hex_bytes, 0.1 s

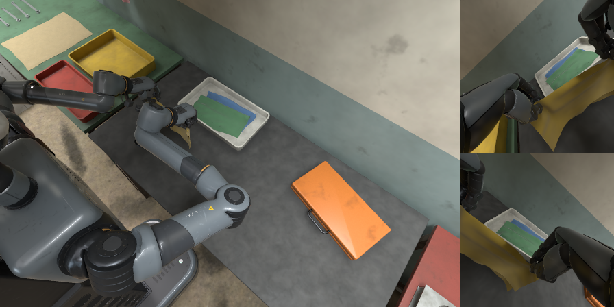R -160 813 575, 8 99 8, 65 -11 75, 0, tips 17 33 123, 23 46 123, 6 42 122, -14 43 57. L -303 813 685, 7 100 7, -66 10 -74, 0, tips 19 -47 119, 25 -60 125, 6 -54 123, -14 -43 56. Base. Camera 977, 0 88 48, 100 0 0

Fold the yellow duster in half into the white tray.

79D83280B800800800FFF8008008008008008008008008008008008008657D5806800800800FFF800800800800800800800800800800800800800800800
